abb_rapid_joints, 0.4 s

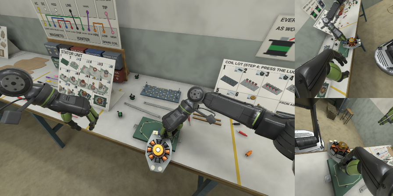R joints 74 30 -85 80 113 -73 -78, 452 -65 855, 0 1 -100, -51 86 0, 5, tips 15 41 124, 24 51 126, 7 72 126, -10 40 67, -22 39 60. L joints 124 81 -118 123 116 -60 -33, 360 254 1005, -1 1 -100, -36 93 1, 24, tips 15 -27 124, 24 -66 125, 6 -66 126, -10 -41 66, -21 -39 60. Torso joints 404. Base. Head 6 41. Camera 106 10 1381, 75 7 -66, 10 -100 0
T_ROB_R: MoveAbsJ [73.9,29.9,-85.5,79.8,113.3,-73.2,-78.3], vmax, fine, tool0;
T_ROB_R: g_MoveTo 5.4;
T_ROB_R: Set_thumb [14.9,41.1,124.4];
T_ROB_R: Set_index [23.7,50.7,125.8];
T_ROB_R: Set_middle [6.7,72.4,125.6];
T_ROB_R: Set_ring [-10.3,40.1,66.7];
T_ROB_R: Set_little [-21.6,38.8,59.6];
T_ROB_L: MoveAbsJ [123.8,80.8,-118.4,122.7,116.1,-60.0,-33.1], vmax, fine, tool0;
T_ROB_L: g_MoveTo 23.6;
T_ROB_L: Set_thumb [14.9,-27.4,124.3];
T_ROB_L: Set_index [23.9,-66.4,125.1];
T_ROB_L: Set_middle [6.0,-65.7,125.6];
T_ROB_L: Set_ring [-10.0,-40.6,66.1];
T_ROB_L: Set_little [-21.2,-39.0,59.7];
Set_torso [404.5];
Set_base [0.0,0.0,0.0];
Set_head [5.6,41.2];

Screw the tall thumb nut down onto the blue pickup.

T_ROB_R: MoveAbsJ [73.9,30.0,-85.4,79.7,113.4,-73.2,-78.4], vmax, fine, tool0;
T_ROB_R: g_MoveTo 0.0;
T_ROB_R: Set_thumb [18.6,70.1,108.7];
T_ROB_R: Set_index [18.5,33.6,117.5];
T_ROB_R: Set_middle [5.5,55.5,119.3];
T_ROB_R: Set_ring [-10.2,40.1,62.0];
T_ROB_R: Set_little [-20.1,38.9,54.8];
T_ROB_L: MoveAbsJ [123.7,80.7,-118.4,122.7,116.1,-59.9,-33.0], vmax, fine, tool0;
T_ROB_L: g_MoveTo 23.8;
T_ROB_L: Set_thumb [14.7,-26.9,124.3];
T_ROB_L: Set_ring [-10.0,-40.7,65.2];
T_ROB_L: Set_little [-20.9,-38.9,59.7];
Set_base [0.2,-0.1,0.0];
Set_head [5.8,41.2];
